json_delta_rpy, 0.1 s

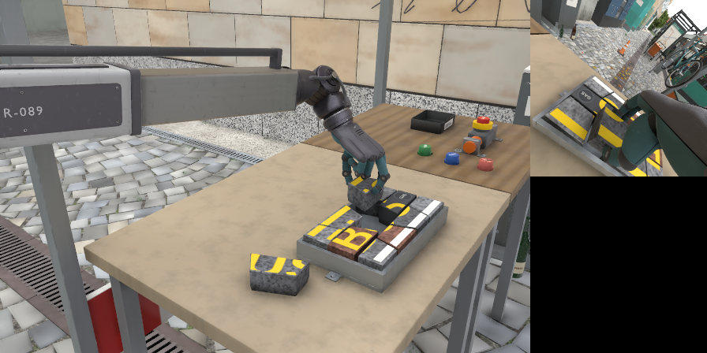R 797 -347 104, 0 1 -100, -13 -99 -1, 51, tips 15 14 122, 23 79 123, 6 79 123, -8 28 64, -17 31 56. Base. Camera -90 -652 533, 77 48 -41, 52 -85 -2

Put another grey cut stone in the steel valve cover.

{"arm": {"position": {"x": -0.4, "y": 0.0, "z": -2.4}, "rotation": {"roll": 0.0, "pitch": 0.0, "yaw": -0.3}, "grip": 0.39}}
